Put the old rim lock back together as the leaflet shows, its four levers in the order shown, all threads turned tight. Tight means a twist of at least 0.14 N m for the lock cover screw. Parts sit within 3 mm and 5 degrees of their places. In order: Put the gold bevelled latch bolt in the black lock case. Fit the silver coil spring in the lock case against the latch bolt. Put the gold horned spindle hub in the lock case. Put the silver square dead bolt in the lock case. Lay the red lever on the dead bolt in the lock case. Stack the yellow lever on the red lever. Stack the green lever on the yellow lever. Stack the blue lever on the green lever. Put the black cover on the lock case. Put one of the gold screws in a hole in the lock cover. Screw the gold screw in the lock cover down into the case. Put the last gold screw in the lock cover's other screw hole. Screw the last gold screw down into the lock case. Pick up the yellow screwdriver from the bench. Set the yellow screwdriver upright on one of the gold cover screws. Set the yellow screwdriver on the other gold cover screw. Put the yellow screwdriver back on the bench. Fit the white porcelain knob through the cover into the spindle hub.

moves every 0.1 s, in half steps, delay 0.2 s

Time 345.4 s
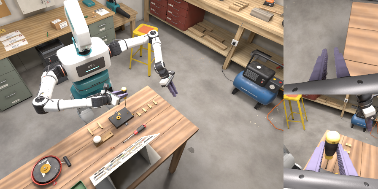C550 R469749464540552575589498454032e366715409 L566783486550582471450500413018e523718579

R462490499500466500500e529520505
R465490497500470500500e527512506
R470492497500476500500e525510505
R479492497500482500500
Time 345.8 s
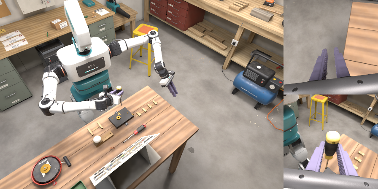C550 R462747464522552582597498476032e373720410 L566782486550582471450500413018e523718579

R485496498500488500500
hold
R498500499499498502500
hold
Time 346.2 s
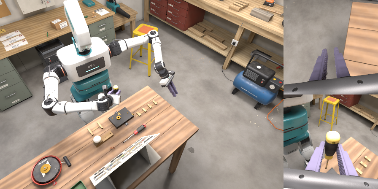C550 R459746464514552584599498485032e375720411 L566783486550582471450500413018e523718579

hold
hold
R519502495
R543504489
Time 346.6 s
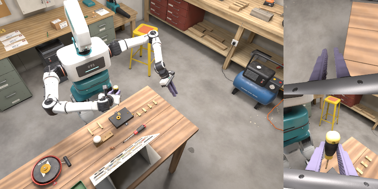C550 R459746463513553584599498486032e375720411 L566782486550582471450500413018e523718579

R563512485
R572520481
R557530484
R534536492
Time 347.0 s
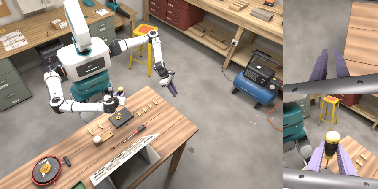C550 R471749460512553584599499486032e389721417 L566783486550582471450500413018e523718579

R516524495501502498500
hold
R500500500
hold
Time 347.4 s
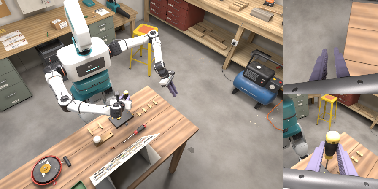C550 R476754459513552584599498485032e394724419 L566783485550582471450500413018e523718579

R500502500
R501512494499500502500
R499524490
R499526493
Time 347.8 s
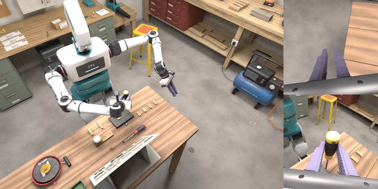C550 R476755458513553584599499485032e394724419 L566783486550582471450500413018e523718579

R498524495
R499522497
R500520500
R500512500
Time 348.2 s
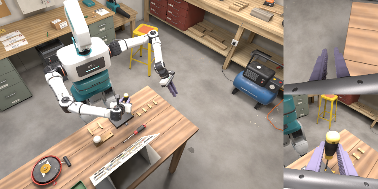C550 R475760457513552584599499485032e394727419 L566783486550582471450500413018e523718579

hold
hold
R503510499497516501500
R503510499497532501500
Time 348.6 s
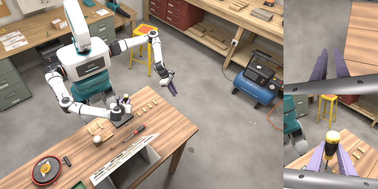C550 R476761457514552584599499484032e394727419 L566783486550582471450500413018e523718579

R500510496498538499500
R500510496499536502500e424492467
R502510497498536503500e435486473
R502510497498536503500
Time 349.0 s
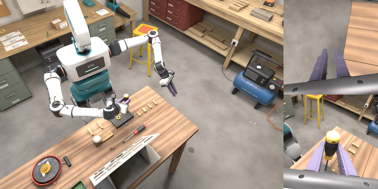C550 R476761457537552577591499458032e378727411 L566783486550582471450500413018e523718579

R500510496496538503500
R500510496498538503500
R500510496498536503500
R500510496498536503500
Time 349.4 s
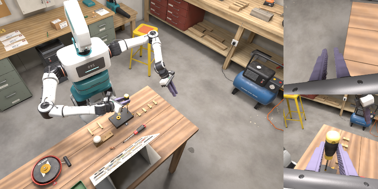C550 R477761457554552566578499437032e365724408 L566782486550582471450500413018e523718579

R500510496498538503500
R500510496498538503500
R500510496496536503500
R499510497498536503500
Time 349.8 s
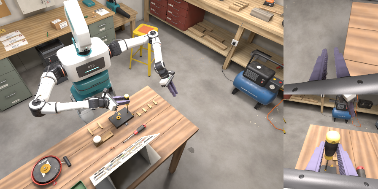C550 R477761457571552548557499418032e357715408 L566782486550582471450500413018e523718579

R499508502498534503500
R497506501498532503500
R496504495500522504500
R497504494500512504500
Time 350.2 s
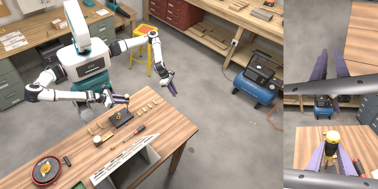C550 R477761457581551529535498406032e363684420 L566783485550582471450500413018e523718579

hold
hold
R500502500498496503500
R499500497498492503500
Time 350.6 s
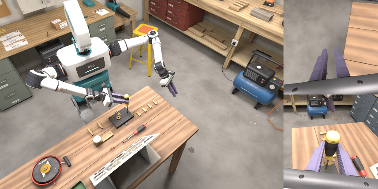C550 R477761457581552527532499405032e365679424 L566782486550582471450500413018e523718579

R498490495499494502500
R497482494
R499484497
hold
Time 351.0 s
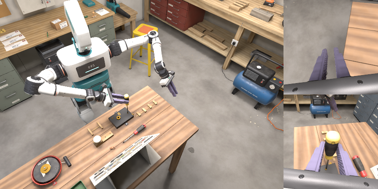C550 R477760456580553529535499406032e360686419 L566782485550582471450500413018e523718579

hold
hold
R500470500
R500442500e472502493
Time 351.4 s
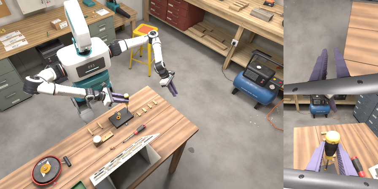C550 R477759456580553529535499406032e360685419 L566783486550582471450500413018e523718579

R500432500e471500495
R500438500e476500498
R500462500e485502498
Re494502499
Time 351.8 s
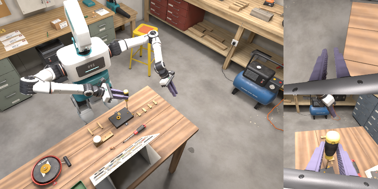C550 R477746456580553529535499406032e354685418 L566783486550582471450500413018e523718579

R500500500
hold
hold
R500502500500498500500
R505504496e504510493
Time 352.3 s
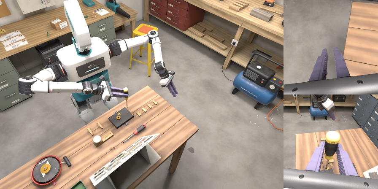C550 R477744456580553529535499406032e354686418 L566783486550582471450500413018e523718579

R509504491501498498500e507514492
R514506487501496498500e508526486
R516512484500494500500
R520514481500490500500
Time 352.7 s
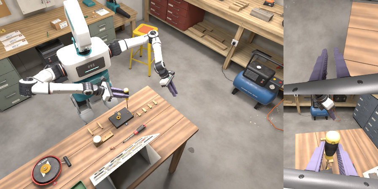C550 R478745455579553530536499407032e355689416 L566783486550582471450500413018e523718579

R521516479500488500500e518560476
R522518480500482500500e521560479
R521518487500476500500e530566482
R519516495501468498500e539568487
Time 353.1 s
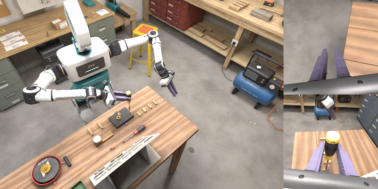C550 R483749450575553539546499411032e359702411 L566782486550582471450500413018e523718579

R511512504499460497500e549560495
R504508514499456497500e558548502
R496502520498454499500e561534509
R488496525500452500500e565522515
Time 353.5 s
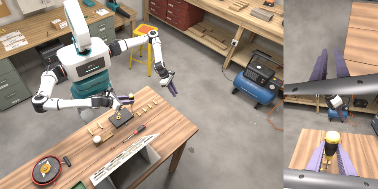C550 R486751450564552556566499425032e369715409 L566783486550582471450500413018e523718579

R483492527500454500500
R479490525500456500500
R477488521500460500500
R476486519500464500500
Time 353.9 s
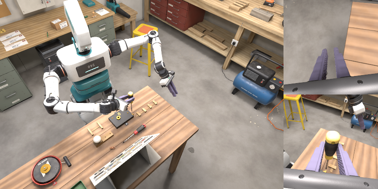C550 R483750456541552575588499453032e382719413 L566783486550582471450500413018e523718579

R477488512498468499500
R481488510500474500500
R484490507500482500500
R488494505500488500500
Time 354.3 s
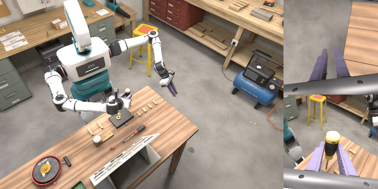C550 R478748459520552583597498477032e392719418 L566783486550582471450500413018e523718579

R493496501500492500500
hold
hold
hold
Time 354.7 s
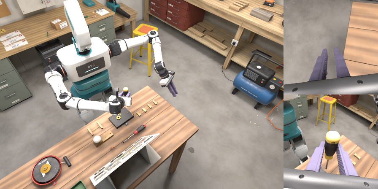C550 R476746460513552584599499486032e394718420 L566783486550582471450500413018e523718579

R500508500
R500518500
R500532500
R500540500
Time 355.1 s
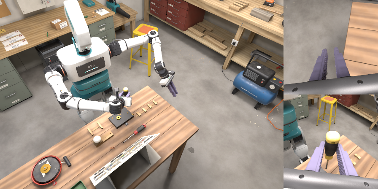C550 R476748460513552584599499486032e394719420 L566783486550582471450500413018e523718579

R500530500
hold
hold
hold
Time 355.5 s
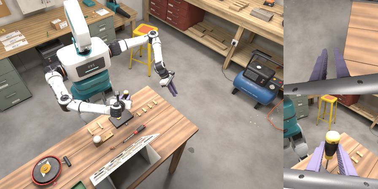C550 R476754460513552584599499486032e394722419 L566783486550582471450500413018e523718579

R499512493499500502500
R499522486501500503500
R498526487
R499524493
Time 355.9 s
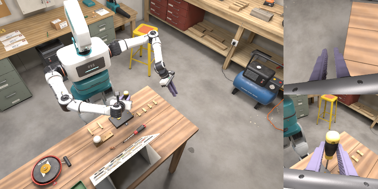C550 R476757458512552584599500486032e394723420 L566783486550582471450500413018e523718579

R499522497
R501518498
R501512498
hold
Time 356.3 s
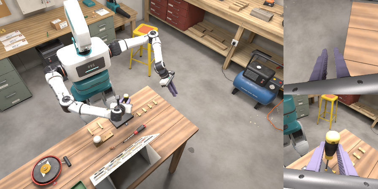C550 R476761457512552585599500486032e394726420 L566782486550582471450500413018e523718579

hold
R503508499499516502500
R503508499499532502500e428496458
R499508497498538499500e418494454
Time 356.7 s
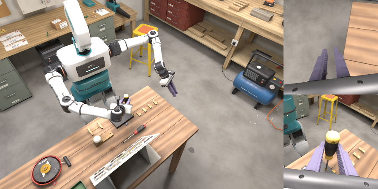C550 R476761457519552584598500478032e392726418 L567783486550582471450500413018e523718579

R499508497497536501500e423494466
R502508497499536502500e429490475
R502508497499538502500
R500508496498538503500
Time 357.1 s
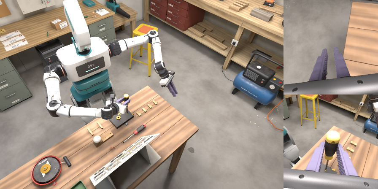C550 R476761457539551577589500455032e375725410 L566783486550582471450500413018e523718579

R500508496498536503500
R500508496498536503500
R500508496498538503500
R500508496499538502500
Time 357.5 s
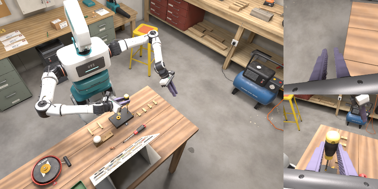C550 R477761457558551563573500432032e362721408 L566782486550582471450500413018e523718579

R499508497497536501500
R499508497498536503500
R501506498498536503500
R500506500498536503500
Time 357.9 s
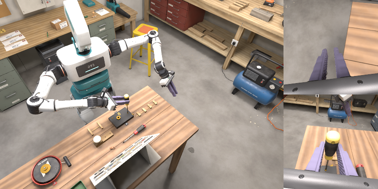C550 R477761456575551542548500413032e356709409 L566782486550582471450500413018e523718579

R498502499499534502500
R496502495501522503500
hold
R498502495501504503500
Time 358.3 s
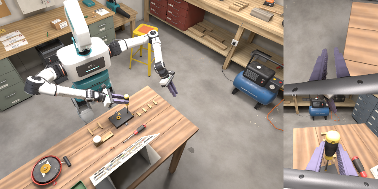C550 R477761457582551527532499405032e363683421 L567783486550582471450500413018e523718579

hold
hold
R500500500499496502500
R500498500499492502500
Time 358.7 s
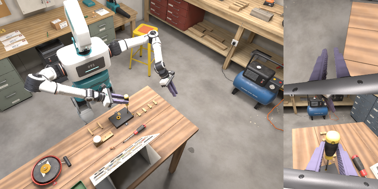C550 R477761456581551527531500405032e363683421 L566782486550582471450500413018e523718579

R499490497499492502500
R499482497
R501482498498500499500
hold
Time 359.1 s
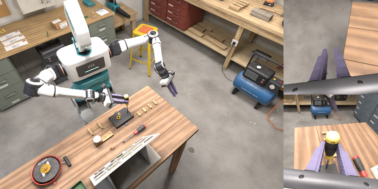C550 R476759456580552530535500406032e359688417 L566782485550582471450500413018e523718579

hold
hold
R500472500
R500444500
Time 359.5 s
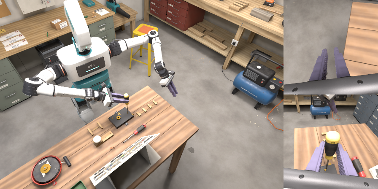C550 R477759456580552530535500406032e359687418 L566783486550582471450500413018e523718579

R500430500
R500436500
R499462502
hold
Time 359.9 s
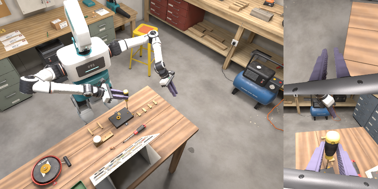C550 R477746456580553530535500406032e354684419 L566782486550582471450500413018e523718579

hold
hold
R500500500
hold
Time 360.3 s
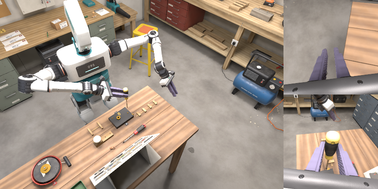C550 R476744456580552530535500406032e354684419 L566783486550582471450500413018e523718579

hold
R503504499500498500500
R504508500500494500500
R504510500500490500500
R503512502501486498500e504544477
R504514505501484498500e506552476
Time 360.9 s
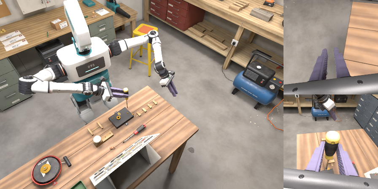C550 R477745456579553532538500408032e354689416 L566783486550582471450500413018e523718579

R503516506500478500500e510564474
R500518509500470500500e515572474
R494516515500462500500
R485512519500456500500
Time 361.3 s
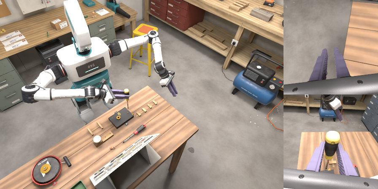C550 R478749457573552544552500414032e357702411 L566783486550582471450500413018e523718579

R477506521501454498500
R470502520501452498500
R465496517500452500500
R464492512498454499500
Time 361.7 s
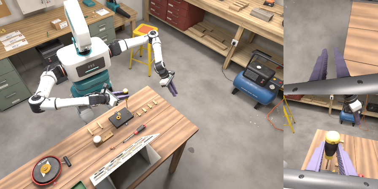C550 R474751461555552565577500436032e363715408 L566783486550582471450500413018e523718579

R461490508498458499500
R460488505500462500500e536520506
R465488501500466500500
R469492499500472500500
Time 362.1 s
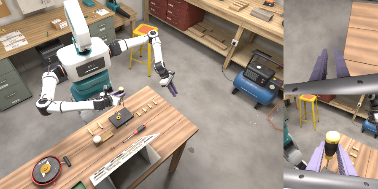C550 R466749463531552580593499464032e371719409 L566783486550582471450500413018e523718579

R474492497500478500500
R480494498500486500500
R489496499500492500500
hold
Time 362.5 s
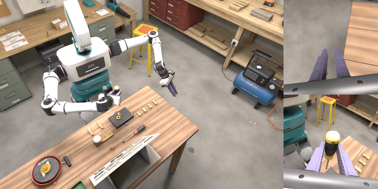C550 R459747463515552584599499483032e375720411 L566783486550582471450500413018e523718579

hold
R504500500
R521502496
R541506488499500502500
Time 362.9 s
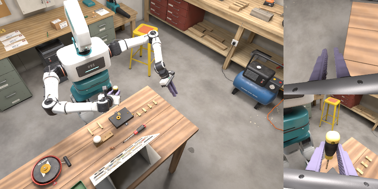C550 R459746463513552585599499486032e375720411 L566783486550582471450500413018e523718579

R563512482
R572520481
R558530486
R534536492500502500500
